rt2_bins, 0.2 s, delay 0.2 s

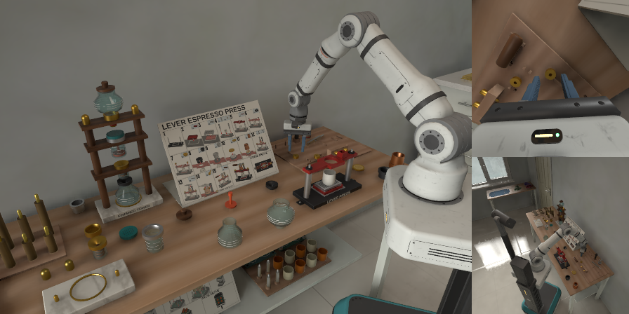R 497 -366 49, -1 0 -100, 99 12 -1, 43. Base. Camera 308 952 717, 29 -83 -47, -95 -32 -2

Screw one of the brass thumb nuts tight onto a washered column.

0 128 128 123 128 128 128 156 128 128 128
